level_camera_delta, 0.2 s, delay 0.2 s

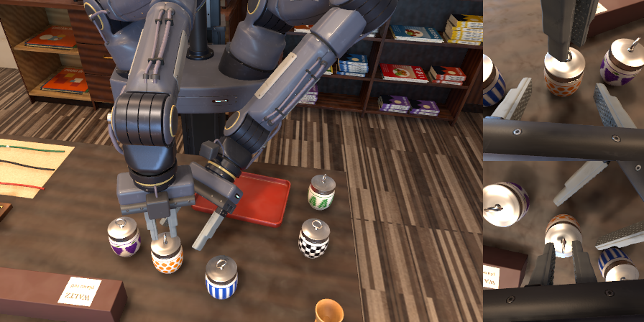R -120 493 413, 0 100 0, 97 0 23, 20. L -95 533 444, -52 56 -65, -78 0 63, 75. Camera 1371, 2 63 77, 100 -3 0

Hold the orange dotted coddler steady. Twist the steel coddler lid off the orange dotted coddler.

R500519500500503500500 L480523474500500500500
